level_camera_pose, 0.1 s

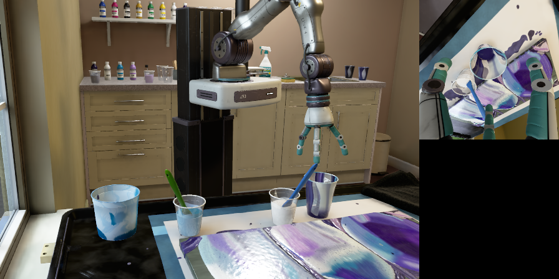R 299 281 980, 10 99 -10, 60 -14 -79, 119, tips 0 -68 123, 59 34 124, -60 34 124. Camera 455, 0 24 97, 100 -2 0
R575570495510599490560486421119t500500500i500500500m500500500

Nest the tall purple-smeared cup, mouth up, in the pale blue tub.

R575571495510599489559486421119t500503500i497499500m503499500
